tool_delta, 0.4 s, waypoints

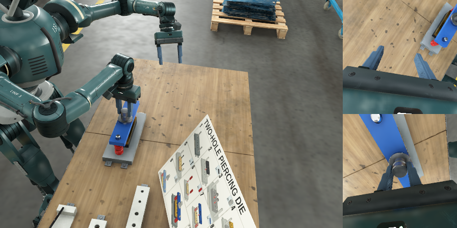R -130 788 906, 0 100 0, -94 0 34, 31. L 36 713 1155, 13 84 -53, -97 0 -24, 72. Base. Camera 925, 4 66 75, 100 -6 0

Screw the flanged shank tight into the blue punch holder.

R500499500500499443515 L500500500 B500500500
